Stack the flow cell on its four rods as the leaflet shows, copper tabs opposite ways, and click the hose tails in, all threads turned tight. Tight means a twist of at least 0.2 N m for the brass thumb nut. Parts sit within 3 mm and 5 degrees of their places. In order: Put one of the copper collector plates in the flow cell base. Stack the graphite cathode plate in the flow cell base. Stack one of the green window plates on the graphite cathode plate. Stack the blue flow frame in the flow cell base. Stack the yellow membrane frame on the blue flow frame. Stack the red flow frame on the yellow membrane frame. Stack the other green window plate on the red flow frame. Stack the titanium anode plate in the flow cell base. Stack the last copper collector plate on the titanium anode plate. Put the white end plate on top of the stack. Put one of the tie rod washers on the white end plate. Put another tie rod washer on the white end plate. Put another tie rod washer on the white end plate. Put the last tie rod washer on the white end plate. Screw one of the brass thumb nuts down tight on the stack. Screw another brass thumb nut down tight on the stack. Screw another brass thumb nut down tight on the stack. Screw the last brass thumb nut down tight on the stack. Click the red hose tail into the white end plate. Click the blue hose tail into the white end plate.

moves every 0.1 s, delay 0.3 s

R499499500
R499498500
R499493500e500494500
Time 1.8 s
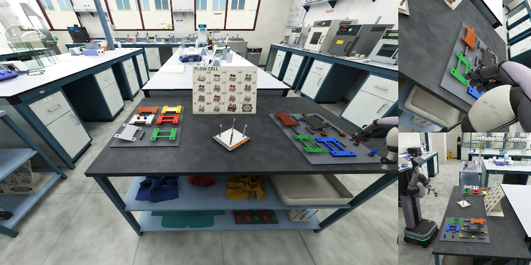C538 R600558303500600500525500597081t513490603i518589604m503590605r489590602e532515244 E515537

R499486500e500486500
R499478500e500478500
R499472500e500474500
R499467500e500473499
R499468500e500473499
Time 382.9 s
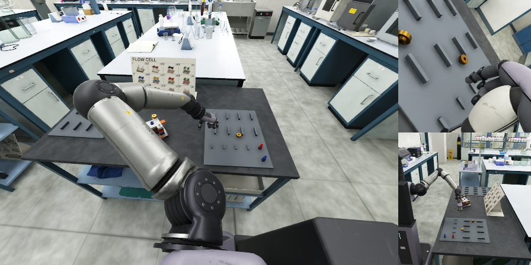C549 R513625362500600501599500516050t513497604i513583605m505536562r491534555e450544305 E414549

R498502514509478503500t500509500i500494500m500500499r500500499
R498501511508478504500t500503500i500497500m500501500r500500501
R498501509507479504500t500504500i500493500r501500500
R497501507507478505500t500498500i500499500m500500501r500500501
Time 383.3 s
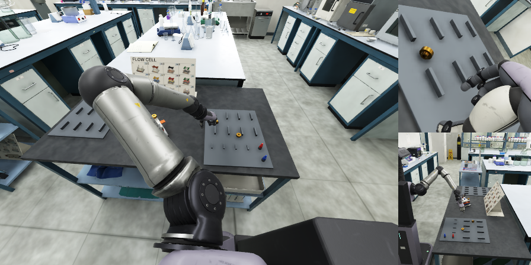C549 R512626368496600509593501538031t513509604i513569605m505536562r491534555e457537306 E414549

R497502506507478506500
R495502506507478506500
R495502506507479506500e554491507
R493502506507479506500e534499507
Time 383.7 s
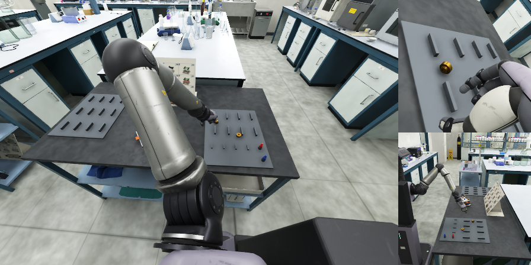C549 R511626372488598515580500560025t512514604i513565605m505537562r492534555e473527309 E414549

R492502505506478507500e517504508
R491502502504478508500e509507509
R492502500503478509500e507509510
R493502499503478509500e507510511
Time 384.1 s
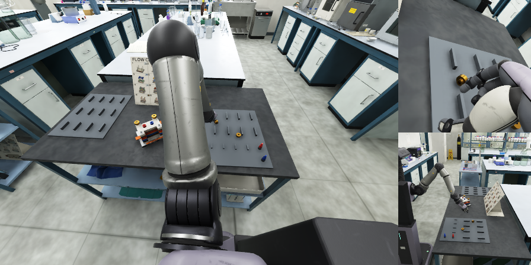C549 R509627375478596519563500578027t512512604i513567605m505537563r491534556e491523312 E414549

R493502498503478508500e507512512
R493502496503477508500e507513512
R493502495502477508500e506514513
R493503493501478509500e504517514
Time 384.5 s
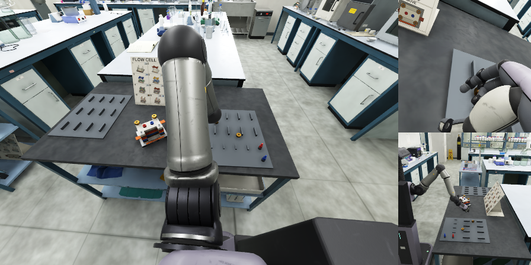C549 R507628376464592516541500591027t512512604i513567605m505537563r491534556e494525315 E414549

R493503493500478509500e500519515
R494503493500478509500e498521516
R495502493500478509500e498523517
R496501492500478509500e498525517
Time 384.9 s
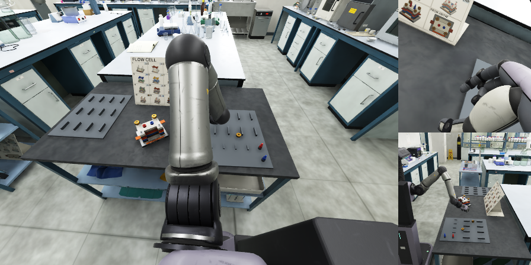C549 R504629375453588508516500599027t512512604i513567605m505537563r491534556e495529319 E414549

R497501491500479509500e498527516
R498502489499479508500e498528515
R497503487497479508500e498528514
R498503484497478508500e499528513
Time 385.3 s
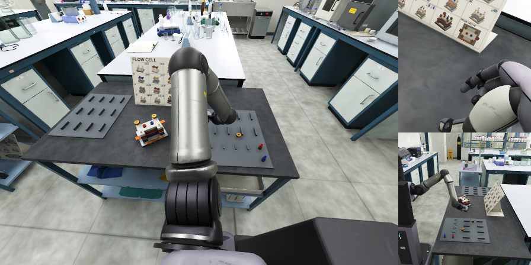C549 R502630372444582494491501600027t512512604i513567605m505537563r491534556e495537324 E414549

R498503482496478508500e500527512
R499503480497479508500e500527511
R499502481497481508500e500524509
R499501486498487505500
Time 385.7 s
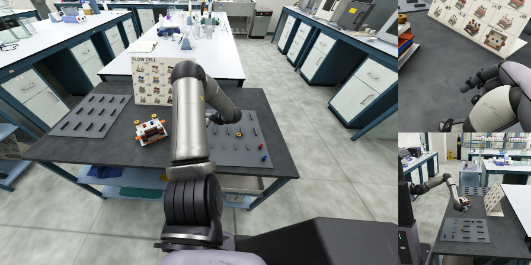C549 R501630368440577478467501594027t512512604i513567605m505537563r491534556e494545329 E414549

R499500492499493503500
hold
hold
hold
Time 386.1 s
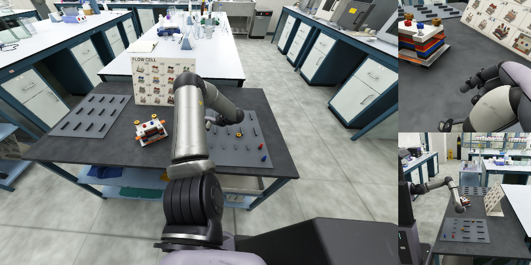C549 R501631361440570462447500585027t512512604i513567605m505537563r491534556e494553332 E414549

hold
hold
hold
R499500500
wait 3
R499499499 B499499500
B495492500
B486481500
